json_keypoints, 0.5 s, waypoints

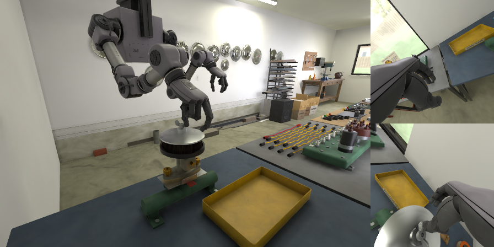R 656 -266 304, 0 0 -100, 99 10 0, 47, tips 15 15 125, 23 77 125, 5 78 125, -11 40 66, -27 38 60. L 410 270 342, 0 0 -100, -100 0 0, 41, tips 15 -19 124, 23 -75 126, 5 -75 125, -11 -40 66, -27 -38 59. Base. Camera 970 -671 466, -63 72 -30, 75 66 -1
{"right": {"points": [656.3, -265.9, 423.7, 622.6, -269.2, 303.8, 689.0, -262.2, 303.6], "thumb": [14.8, 15.5, 124.7], "index": [23.2, 77.1, 125.2], "middle": [5.0, 77.5, 125.4], "ring": [-11.3, 40.3, 66.1], "little": [-27.1, 37.8, 59.7]}, "left": {"points": [409.8, 269.9, 462.2, 379.3, 269.9, 342.2, 440.4, 270.0, 342.2], "thumb": [15.3, -18.6, 124.0], "index": [23.0, -74.7, 125.7], "middle": [5.0, -74.8, 125.3], "ring": [-11.3, -40.1, 66.4], "little": [-27.0, -37.5, 59.4]}, "base": [0.0, 0.0, 0.000]}

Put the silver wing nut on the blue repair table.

{"right": {"points": [618.7, -263.0, 424.0, 585.5, -266.5, 304.1, 650.8, -258.9, 303.9], "thumb": [14.4, 15.3, 124.8], "index": [23.3, 77.6, 124.9], "middle": [5.0, 77.4, 125.5], "ring": [-11.3, 40.3, 66.2], "little": [-27.5, 38.2, 59.1]}, "left": {"points": [410.1, 270.0, 462.7, 379.2, 270.0, 342.7, 441.0, 270.0, 342.7], "thumb": [15.4, -18.5, 124.0], "index": [23.3, -74.8, 125.7], "middle": [5.0, -75.4, 125.1], "ring": [-11.1, -39.8, 65.9], "little": [-27.1, -37.9, 60.7]}, "base": [0.1, 0.0, 0.000]}
